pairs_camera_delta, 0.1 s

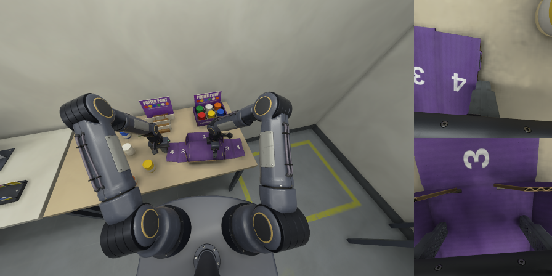R 43 68 892, 0 57 82, 8 82 -57, 108. L -263 84 877, 12 56 82, -99 14 6, 0. Base. Head -1 55. Camera 786, 0 -57 -82

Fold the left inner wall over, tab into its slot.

R: position x=-1 y=+6 z=+8 rotation rx=+0.3 ry=-0.1 rz=+0.1 grip=-1 | L: position x=+10 y=-4 z=-5 rotation rx=+0.9 ry=+9.9 rz=-6.9 grip=+40 | base forward=+0 left=+0 turn_left=+0.0
